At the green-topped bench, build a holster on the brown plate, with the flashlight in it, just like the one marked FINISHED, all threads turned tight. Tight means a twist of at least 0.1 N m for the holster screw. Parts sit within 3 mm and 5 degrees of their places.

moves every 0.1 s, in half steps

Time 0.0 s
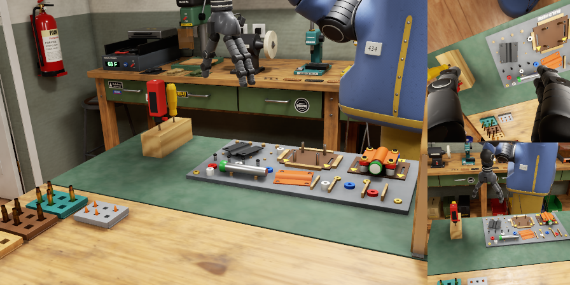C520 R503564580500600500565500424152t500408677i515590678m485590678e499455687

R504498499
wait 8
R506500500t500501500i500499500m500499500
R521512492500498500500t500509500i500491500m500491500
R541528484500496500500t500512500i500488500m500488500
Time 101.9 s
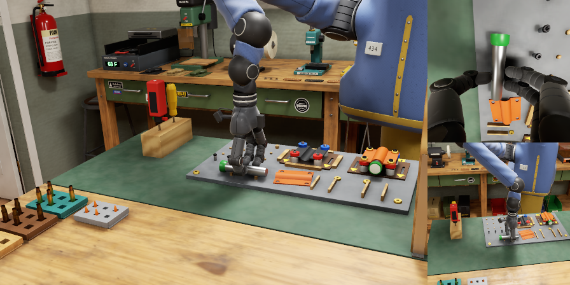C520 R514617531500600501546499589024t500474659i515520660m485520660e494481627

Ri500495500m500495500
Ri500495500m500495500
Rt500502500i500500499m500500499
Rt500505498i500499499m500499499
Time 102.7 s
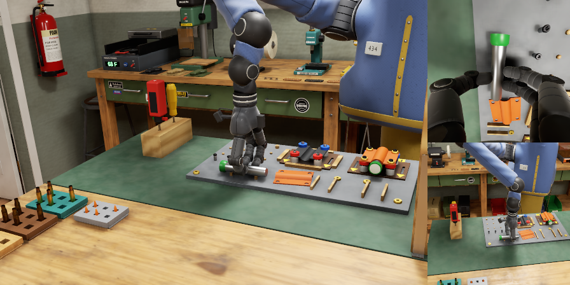C520 R514617531500600501546499589018t500477658i515517659m485517659e494481627

R504480501500496500500
R511464504500488500500t500509496m500492497e510476507
R533456515500470500500i500492497e515462511
R557458526500450500500e517458514
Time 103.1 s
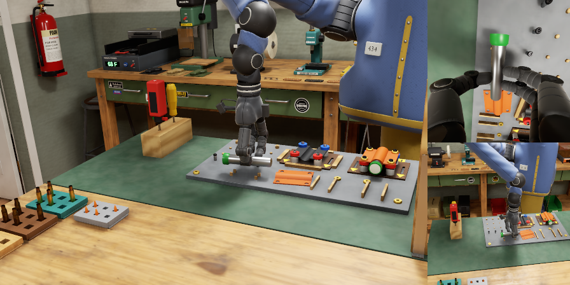C520 R518610534500600501530499595017t500477659i515516660m485516660e496476629

R566470529500438500500e515464511
R566484529500436500500e515472505
R564494531500434500500e514476502
R562496530500434500500e515478500
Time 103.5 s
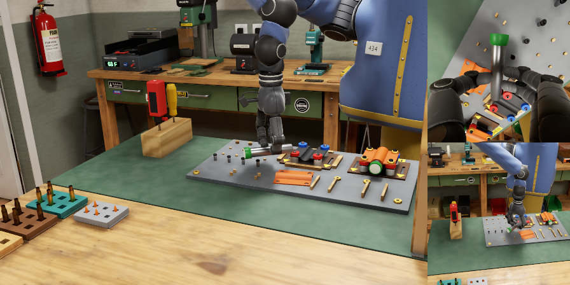C520 R532607541499600500480500598017t500477659i515516660m485516660e500468631

R560496530500434500500e515480500
R560498528501434498500e515482499
R564496529501434498500
R566496531500434500500
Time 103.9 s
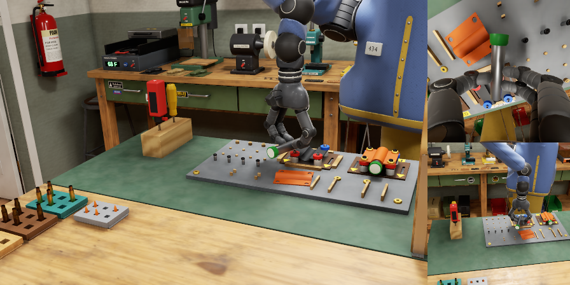C520 R546607547500600500435500576017t500477659i515516660m485516660e505462630

R569500533500438500500
R567502532502446501500e515486486
R550510522503464499500e509496484
R530516512501480498500e500508487
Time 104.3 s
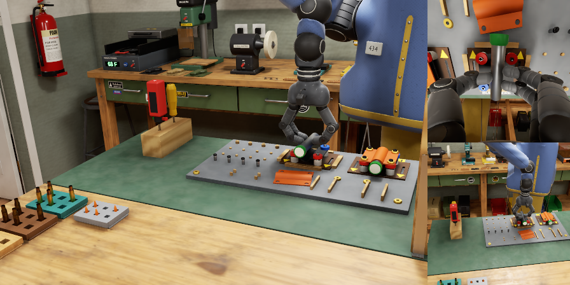C520 R558609553500600500413499549017t500477659i515516660m485516660e508459627

R513512506
R504502501500498500500
hold
R504496499
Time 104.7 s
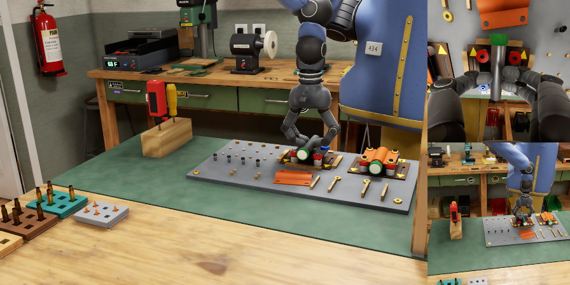C520 R558611554500600500411500546017t500477659i515516660m485516660e508459626

hold
hold
R501504503
R501508504501498498500
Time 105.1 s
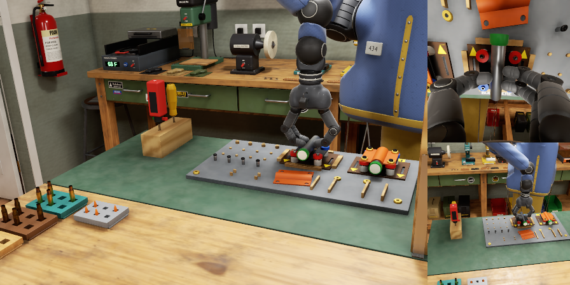C520 R558611554500600500411500546017t500477659i515516660m485516660e508460626

R503510503
R504512501
R504512499
R503510499
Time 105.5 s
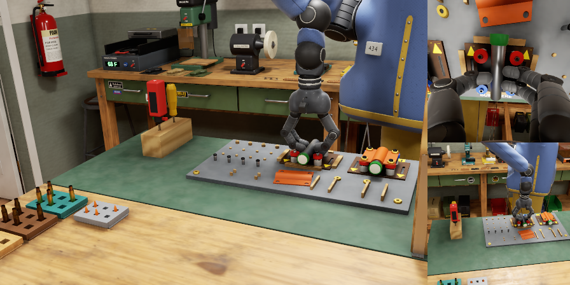C520 R558614554501600501411500546017t500477659i515516660m485516660e507462625

R502506501
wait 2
Rt500505497i500496498m500496498
Rt500501500i500499500m500499500
Rt500498500i500502500m500502500
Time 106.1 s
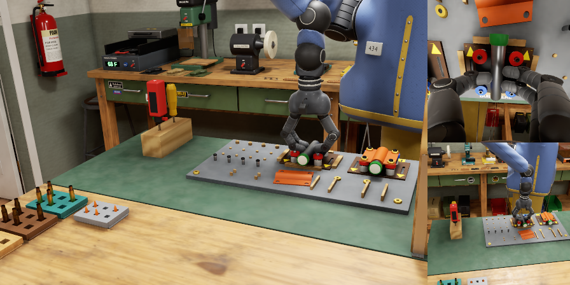C520 R558615554501600500411500546018t500476659i515516660m485516660e507463625

Rt500497500i500503500m500503500
Rt500496500i500504500m500505500
hold
hold
